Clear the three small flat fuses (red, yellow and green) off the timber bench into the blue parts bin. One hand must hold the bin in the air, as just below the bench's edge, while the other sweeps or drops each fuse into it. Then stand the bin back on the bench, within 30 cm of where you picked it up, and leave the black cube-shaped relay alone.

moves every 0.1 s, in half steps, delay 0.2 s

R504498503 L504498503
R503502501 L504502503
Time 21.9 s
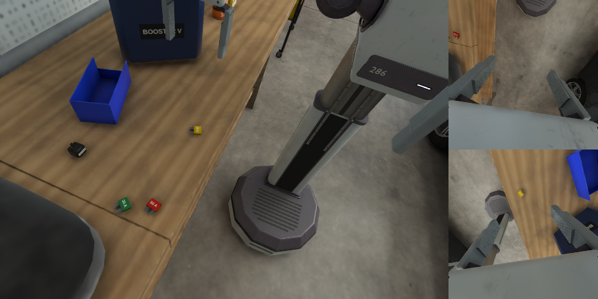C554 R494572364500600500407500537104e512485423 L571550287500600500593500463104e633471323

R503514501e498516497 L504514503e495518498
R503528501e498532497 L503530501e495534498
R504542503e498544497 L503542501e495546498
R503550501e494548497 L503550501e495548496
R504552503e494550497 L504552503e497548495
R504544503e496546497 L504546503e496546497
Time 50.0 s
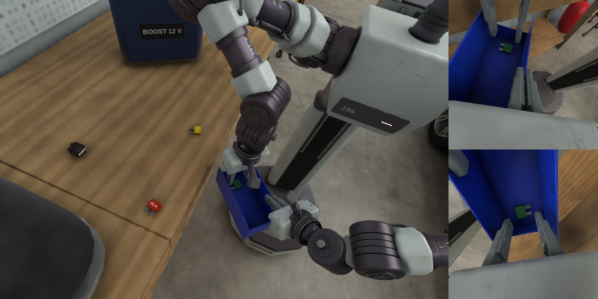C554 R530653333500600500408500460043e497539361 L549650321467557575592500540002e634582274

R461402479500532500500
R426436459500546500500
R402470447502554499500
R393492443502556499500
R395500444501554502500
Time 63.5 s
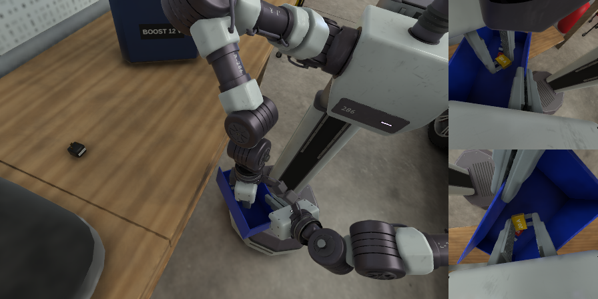C554 R538658318520598492475498403033e496545359 L549650321467557575592500540002e634582274

hold
R503498501500500500513
hold
hold
hold
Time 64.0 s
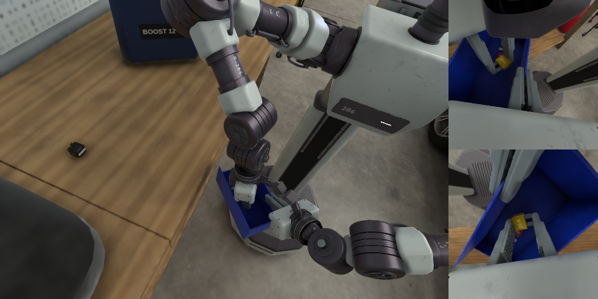C554 R538659318520598492475498403033e496545359 L549650321467557575592500540002e634582274

R503496501
R503480501
R503460501
R503440501
R504426503
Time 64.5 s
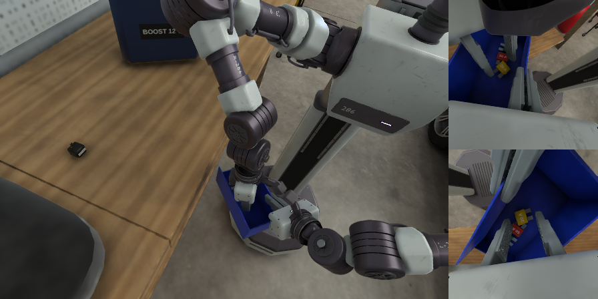C554 R538658318520598492474498403046e496544359 L549650321467557575592500540002e634582274

R502412503501504502500
R501400502502508503500
R501390502503510505500e515450544
R501384502503514505500e512458546 L503496501
R494384510504518507500e517456550 L503482501
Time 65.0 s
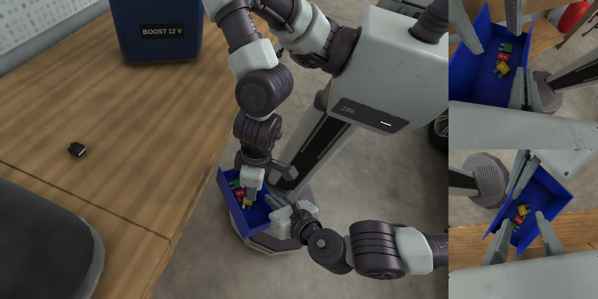C554 R538638318519598492472498404046e499531369 L549650321467557575592500540002e634582274

R486386519504520507500 L501464502
R473400542504522507500 L504444503
R460418564507522508500 L504428503
R445448586507524508500 L501412502500498500500
R438474594507524508500 L497400504500496500500
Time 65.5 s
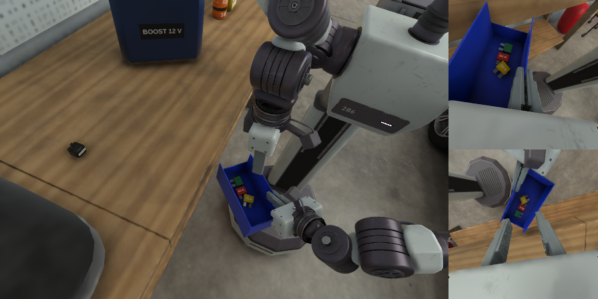C554 R534609322513599492457498410046e503520385 L549644321467557575592500540002e635579273

R434492599507522508500 L491394508500490500500
R435502601508522507500e497518584 L483402519501486502500
R439506596508520507500e513502580 L461438545501484502500
R444504589507518508500e529488573 L439476571501482502500
R448504579506514506500e536484565 L424496586501480502500
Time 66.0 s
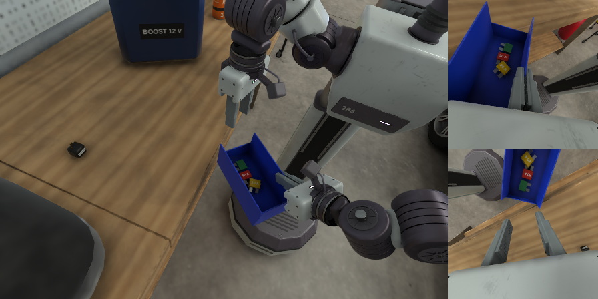C554 R519602345506600495440499420046e502522410 L546620323462558572589500546002e639566272

R451504573506512506500e539482554 L423500587501480502500
R460502564505510504500e535484542 L427500582501480502500
R468500554504508503500e523494533 L434500574501482502500
R474500544504506503500 L443500566501486502500
R480500534502504503500 L448500559498488501500
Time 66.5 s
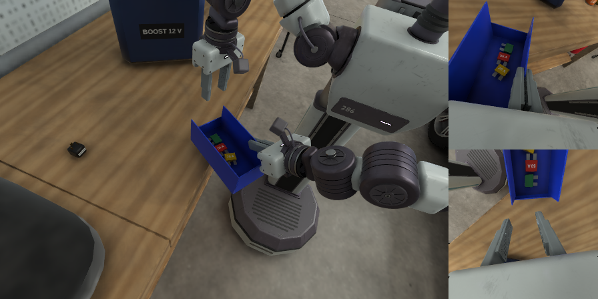C554 R506603365501600498430500428046e510520427 L528617343451558565580500560002e625569278

R490500519 L457500549498490501500
R499498507501502502500 L464498543499492503500
L473498533501494502500
R504498500 L481498524
L492498514
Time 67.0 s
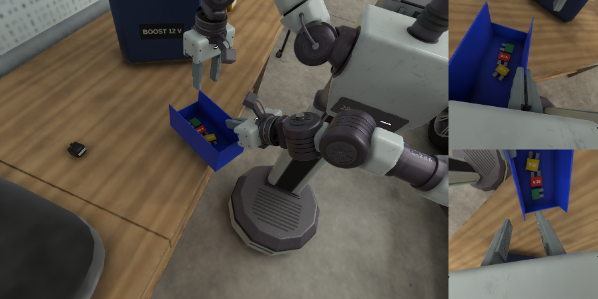C554 R501604372500600499428500430046e512521432 L516618357445558560574500568002e612570287

hold
hold
hold
R503516501500500500490e497498495
R503534501e494498490
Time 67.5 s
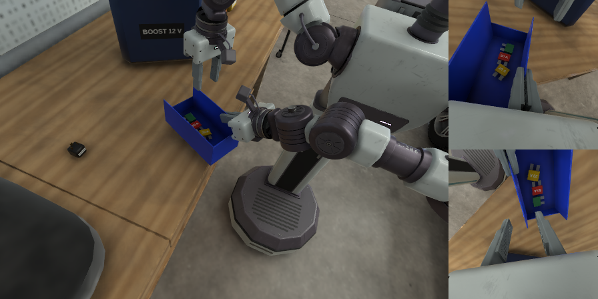C554 R501604372500600500428500431046e512521432 L512618361444557559573500569002e609571290

R503552501e482512489
R503560501
R504562503
R504554503
R503542501
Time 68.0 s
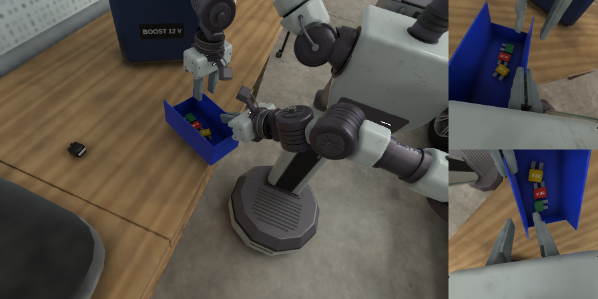C554 R501614372500600500428500431036e509523430 L512618361444557559573500569002e609571290

R503532501
R503518501
hold
R504498503
hold
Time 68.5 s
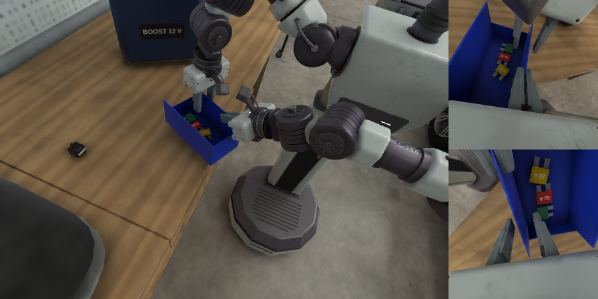C554 R501624372500600500428500431036e503529428 L512618361444557559573500569002e609571289

hold
hold
R503498501500500500464
hold
hold
hold
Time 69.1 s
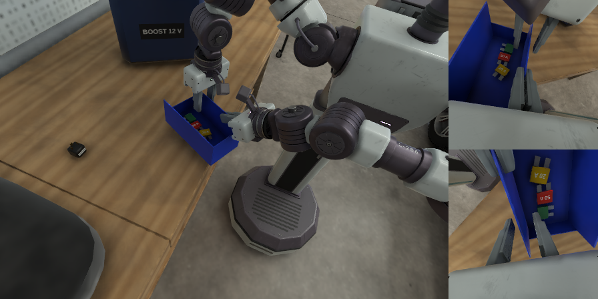C554 R501624372500600500428500431033e503529429 L512618361444557559573500569002e609571289

hold
hold
hold
hold
hold
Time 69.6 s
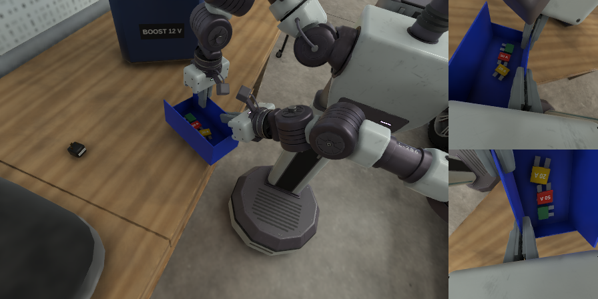C554 R501624372500600500428500431002e503529429 L512618361444557559573500569002e609571290

hold
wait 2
L504498503500500500530
hold
hold
L503498501
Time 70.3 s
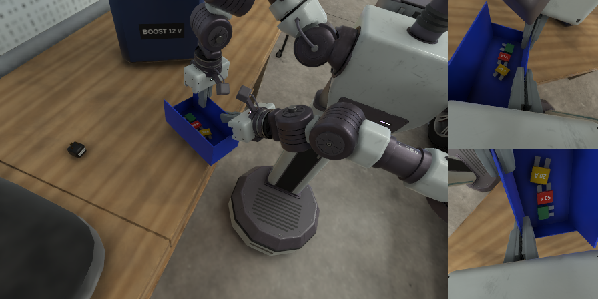C554 R501624372500600500428500431002e503529428 L512618361444557559572500569005e609571289

hold
hold
L510490494
L522476481
L536460466
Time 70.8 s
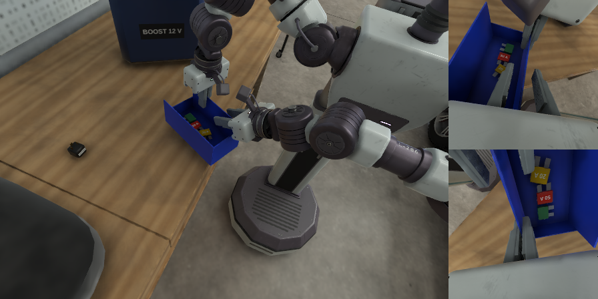C554 R501624372500600500428500431002e503529428 L512618361444557559572500569036e609571290

L547450458
R496496505 L549446457
R482496512 L544450459
R464498522 L536458466
R449498528 L531464474
